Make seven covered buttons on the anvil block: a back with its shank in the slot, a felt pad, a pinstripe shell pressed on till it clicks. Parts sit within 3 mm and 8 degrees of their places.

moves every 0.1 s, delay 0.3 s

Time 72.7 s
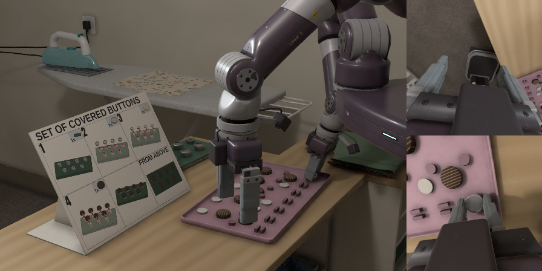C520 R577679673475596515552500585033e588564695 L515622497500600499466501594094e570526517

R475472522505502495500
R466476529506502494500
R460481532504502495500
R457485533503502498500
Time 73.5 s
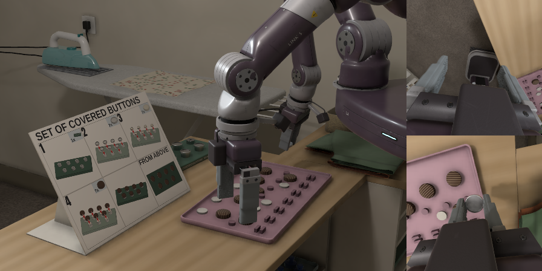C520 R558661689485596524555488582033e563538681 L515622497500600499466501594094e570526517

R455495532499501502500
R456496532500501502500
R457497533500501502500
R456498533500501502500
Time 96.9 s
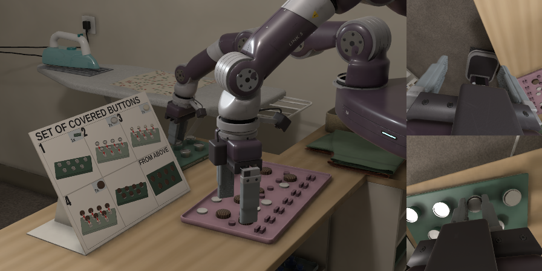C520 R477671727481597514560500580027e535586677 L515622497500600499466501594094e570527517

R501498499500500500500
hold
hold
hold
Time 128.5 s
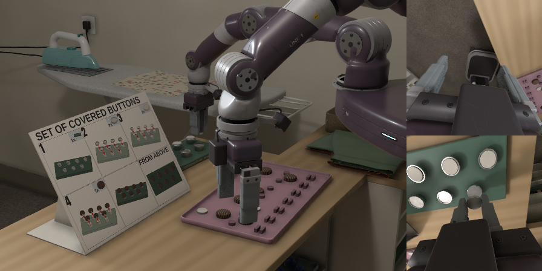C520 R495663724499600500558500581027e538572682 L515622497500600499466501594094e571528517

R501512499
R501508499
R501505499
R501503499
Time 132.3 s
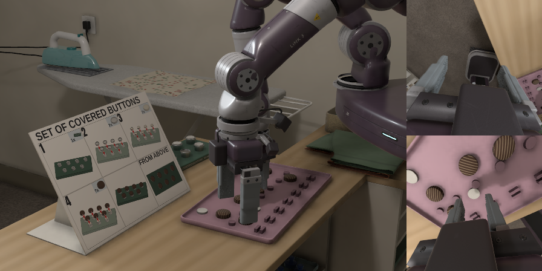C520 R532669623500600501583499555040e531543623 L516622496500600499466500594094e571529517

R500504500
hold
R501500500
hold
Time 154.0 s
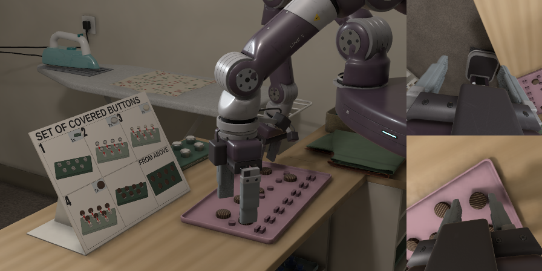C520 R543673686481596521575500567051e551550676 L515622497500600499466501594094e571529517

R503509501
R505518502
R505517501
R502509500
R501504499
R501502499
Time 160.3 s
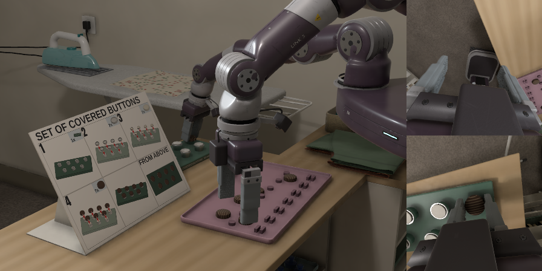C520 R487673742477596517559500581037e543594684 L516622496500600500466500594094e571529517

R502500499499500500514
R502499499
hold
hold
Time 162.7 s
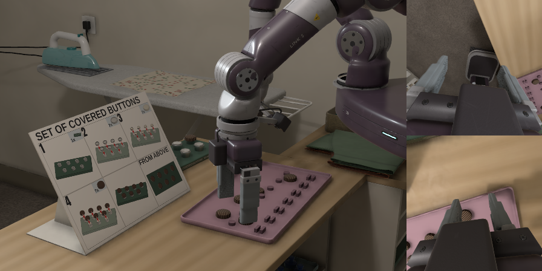C520 R527663684480596517559498581051e546540667 L515622497500600499466501594094e571529517

R514515481499500500500
R507515490
R503512497
R501508500
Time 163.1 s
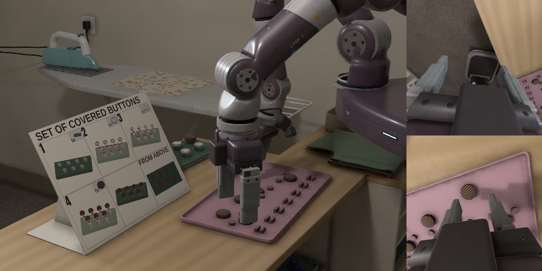C520 R536668671479596516559500581051e545544664 L515622496500600499466501594094e571529517

R501504500
Re490504506 Le500502500
hold
hold
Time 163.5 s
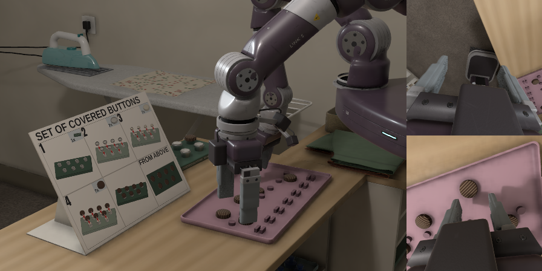C520 R537673669479597515559500581051e543549664 L515622497500600499466501594094e571529517

hold
R488499503500497500500
R476499507500495499500
R481499505499496499500
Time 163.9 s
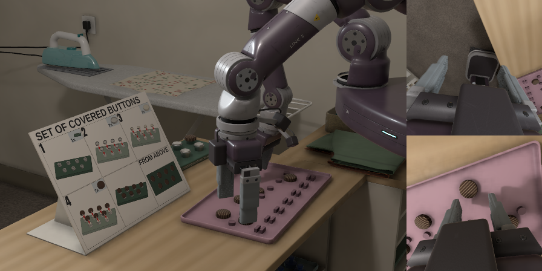C520 R537673669479597515559500581051e540550666 L515622497500600499466501594094e571529517

R493499502499498500500
hold
hold
R502509499
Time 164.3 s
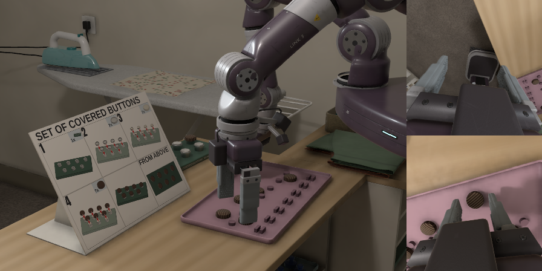C520 R530673671480597513555500584051e539550665 L515622497500600499466501594094e571529517

R503518498
R502517498
R502510499
R501504500
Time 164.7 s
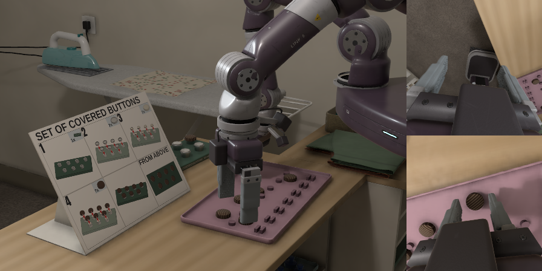C520 R530676671479597513554500584051e539551665 L516622496500600499466500594094e571529517

R502502499
hold
hold
hold
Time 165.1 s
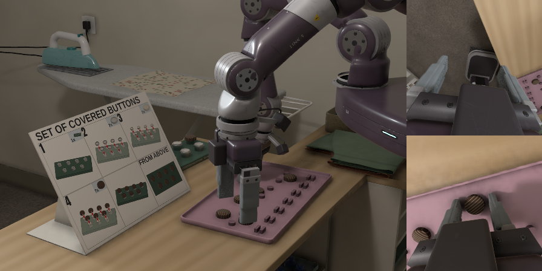C520 R530680671479597513554500584051e537557666 L515622497500600499466501594094e571529517

R501499500500500500476
hold
hold
hold
R501493500
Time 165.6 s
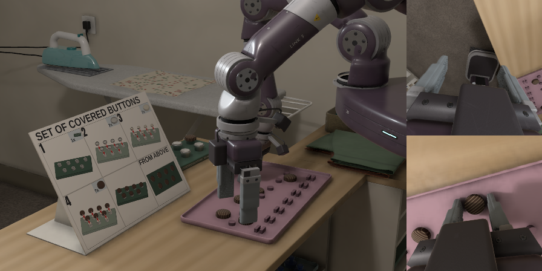C520 R530681671479597513554500584036e537557666 L515622497500600499466501594094e571529517

R501483500
R498473503
R493465507
R484464516501501500500
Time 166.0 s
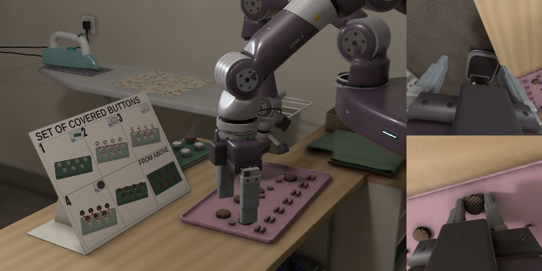C520 R530679671479597513554500584037e538556666 L515622497500600499466501594094e571529517

R474466527
R467472535501501499500
R463478539
R462484540501501499500
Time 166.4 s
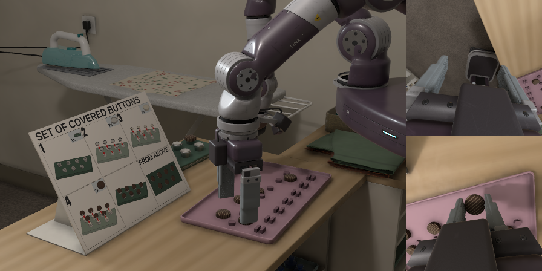C520 R525665676479597514555500583037e541543664 L516622496500600499466501594094e571529517

R461487541501501500500
R461490541501502501500
R462493542
R462497542
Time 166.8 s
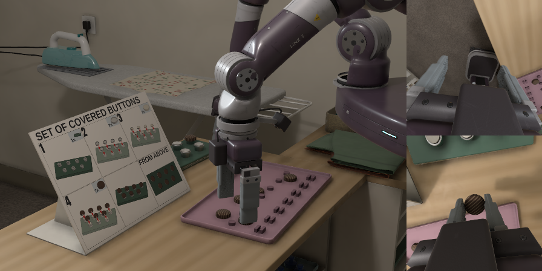C520 R510657692481597515556498583037e542538667 L515622497500600499466501594094e571529517

R461499541500501501500
R463502539
R466504536
R472508530501501502500
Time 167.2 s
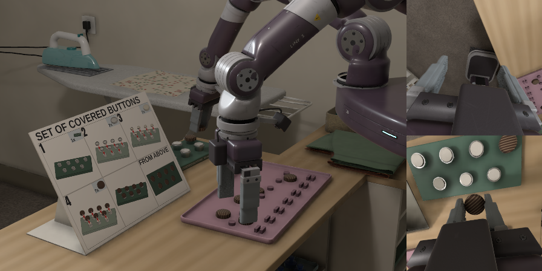C520 R491655712481597514558499582037e538549673 L515622497500600499466501594094e571529517

R479512522
R487514513501501501500
R495513505
R500510501
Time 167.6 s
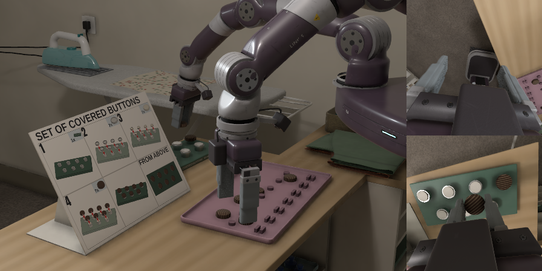C520 R480657724480597514558500581037e535563677 L515622497500600499466501594094e571529517

R502506499
hold
hold
R501499500
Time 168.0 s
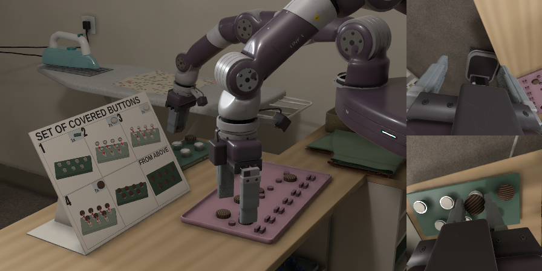C520 R477662727480597515559500581037e535574678 L515622497500600499466501594094e571529517

hold
hold
R502506499
R502513499
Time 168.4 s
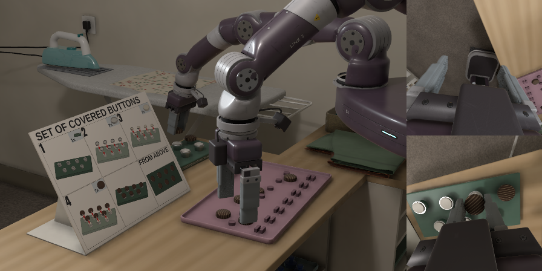C520 R477663727480597515559500581037e535575678 L515622497500600499466501594094e571529517

R502517499
R501516500
R501513500
R502509499
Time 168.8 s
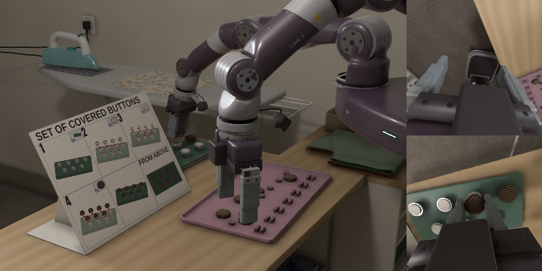C520 R477667727480597515559500581037e535578678 L515622497500600499466501594094e571529517

R502505499500500501500
R502504499
R501503499
R501502499
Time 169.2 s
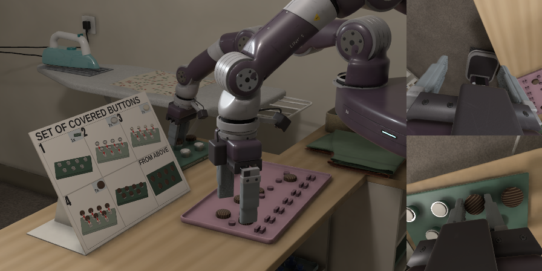C520 R477672727480597515559500581037e535586678 L515622497500600499466501594094e571529517

hold
R502500499
hold
hold
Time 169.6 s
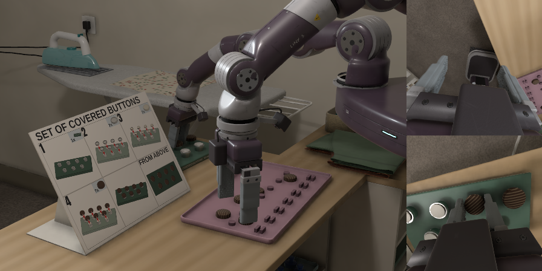C520 R477674727480597515559500581037e536588677 L515622497500600499466501594094e571529517

R501502499
R501504499
R501505499
R501506499
R501506499
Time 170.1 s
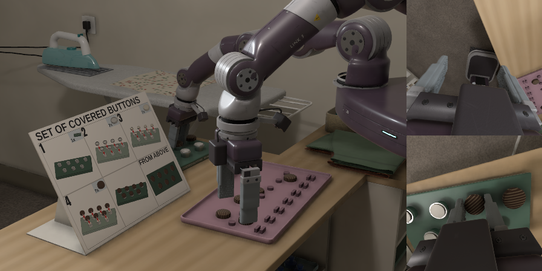C520 R477674727480597515559500581037e536588677 L515622497500600499466501594094e571529517

hold
hold
R502503499
R502500499499500500514
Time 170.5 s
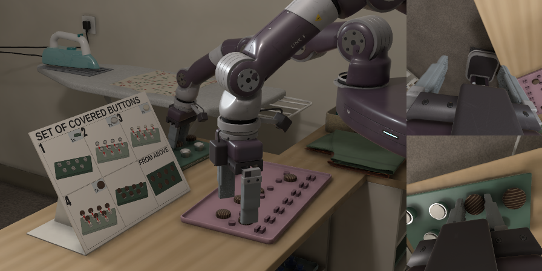C520 R477674727480597515559500581037e536591677 L516622496500600500466500594094e571529517

R502499499
hold
hold
R502495499
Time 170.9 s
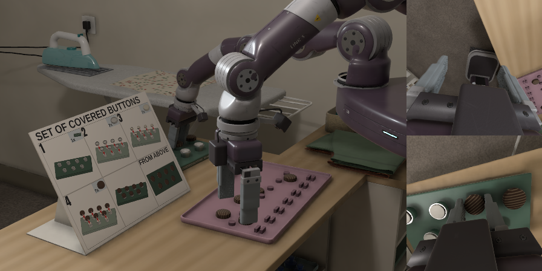C520 R477674727480597515559500581051e536590677 L515622496500600499466501594094e571529517

R502487499
R503479497
R508475489501499500500
R517478479501498500500
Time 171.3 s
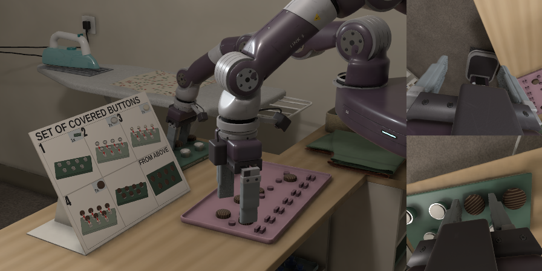C520 R477674727480597514559500581051e536589677 L515622497500600499466501594094e572529517

R525482468500497499500
R531487461500496499500
R533491458500496499500
R533494458500496499500
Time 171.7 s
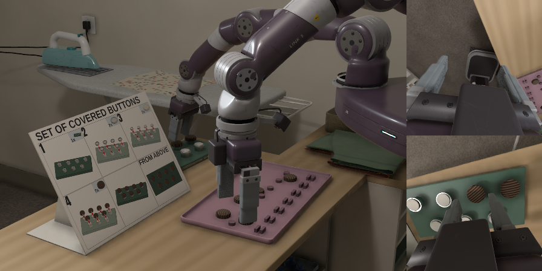C520 R480666723479597515558499582051e535570677 L515622497500600499466501594094e571529517

R533496458500496499500
R533497458500496499500
R533497458500496499500
R533498458500496499500
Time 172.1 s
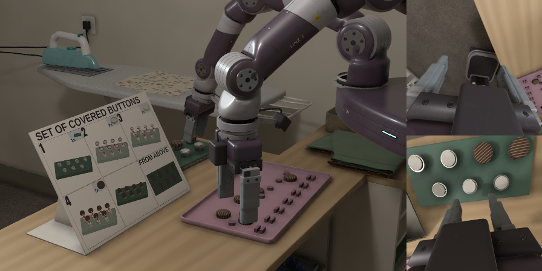C520 R493662706479597515553498585051e537552672 L515622497500600499466501594094e571529517

R533500457499496499500
R533501457499496500500
R532502457499496500500
R532503457499496500500
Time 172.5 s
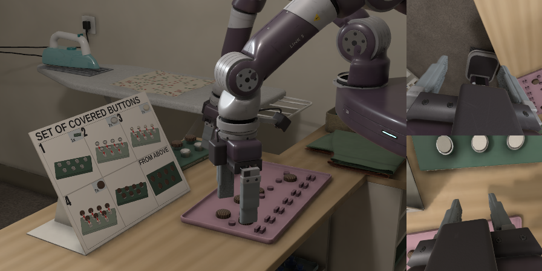C520 R506661689479597515549497587051e539542665 L515622497500600499466501594094e571529517

R533505457498495500500
R533506458498495501500
R530508462498496501500
R526510467498496500500
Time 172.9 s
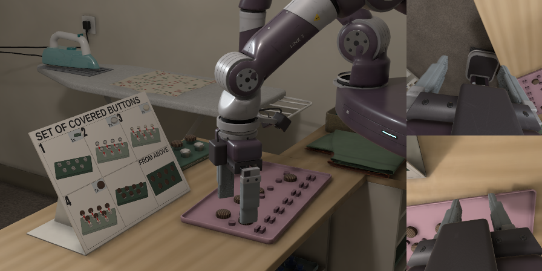C520 R519662671478597514544497590051e540539658 L515622497500600499466501594094e571529517

R521513475499496500500
R514515483
R508514491e488519498 Le500502500
R504512496499499500500
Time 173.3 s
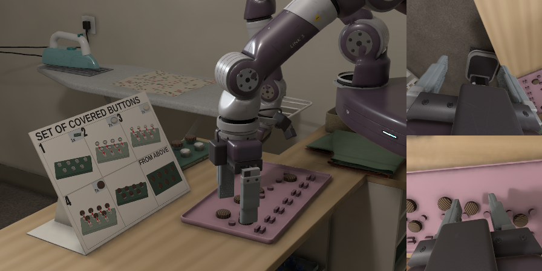C520 R532667653476597510537500593051e537544650 L515622496500600499466501594094e571529517

R501508499
R501504500
hold
hold
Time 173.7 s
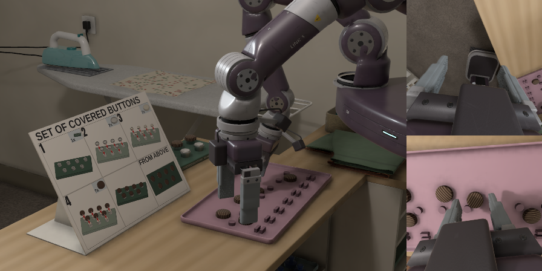C520 R534673650476597509535500594051e534551650 L515622496500600499466501594094e572530517

hold
hold
hold
hold
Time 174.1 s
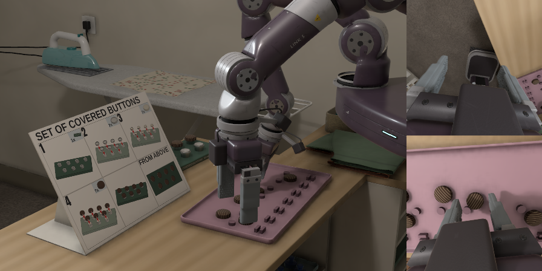C520 R534673650476597509535500594051e534551650 L515622496500600499466501594094e572529517

R500500501
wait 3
R501508499
R500517499
R500516499
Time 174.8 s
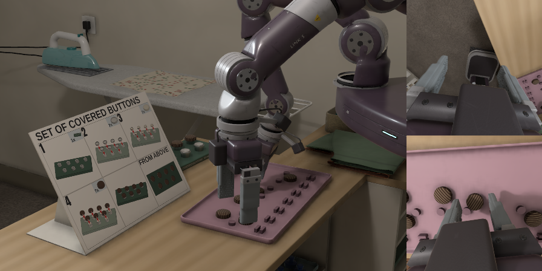C520 R534674650476597509535500594051e534552650 L515622497500600499466501594094e572530517

R500510499
R501505500
R501502500
hold
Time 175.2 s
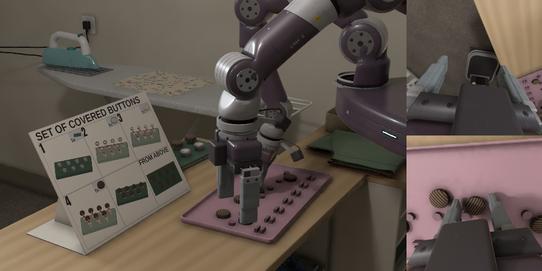C520 R534680650476597509535500594051e532558650 L515622497500600499466501594094e572530517

hold
hold
R501499500500500500476
hold
hold
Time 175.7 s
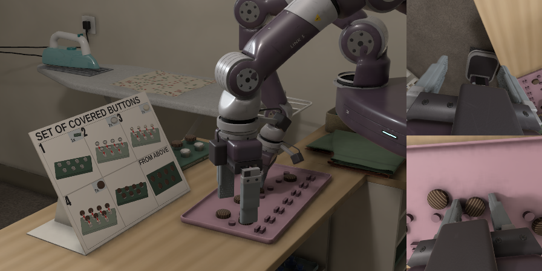C520 R534681650476597509535500594051e532559650 L515622497500600499466501594094e572530517

hold
R501494500
R501483500
R497473502500501500500
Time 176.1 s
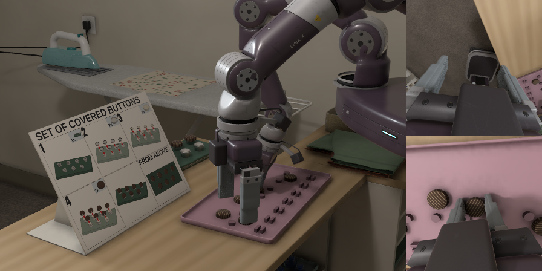C520 R534680650476597509535500594037e532559650 L515622496500600499466501594094e572530517

R493467506500502500500
R485466514500503500500
R475468523501503500500
R468473530501504500500
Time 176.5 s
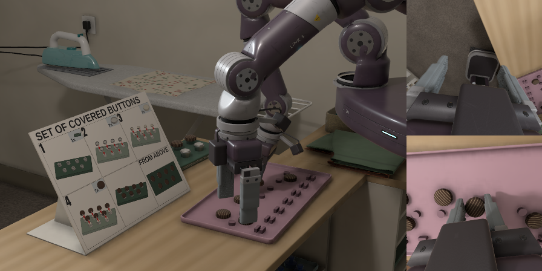C520 R533673651476597509536500593037e533552650 L515622497500600499466501594094e572530517

R464479533501504500500
R462483535501504500500
R462487535501504500500
R462489535500504500500
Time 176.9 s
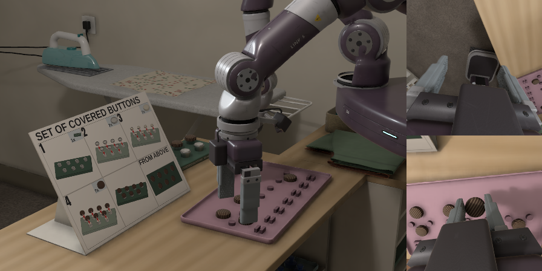C520 R520659662476597511541500591037e539536653 L515622496500600499466500594094e572530517

R462491536500504500500e499502507 Le498497499
R462493536500504500500
R462495536500504501500
R461497537500504501500
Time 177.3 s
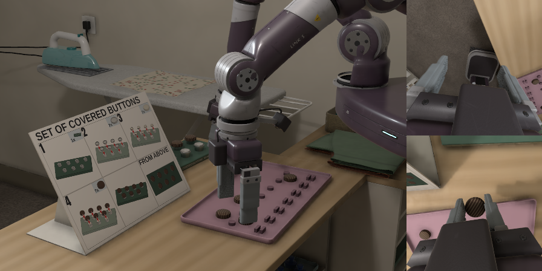C520 R506655676478597512546499589037e539535657 L515622497500600499466500594094e572530517

R462498537501504501500
R462500536501504501500
R462502535501504501500
R463504533501504501500
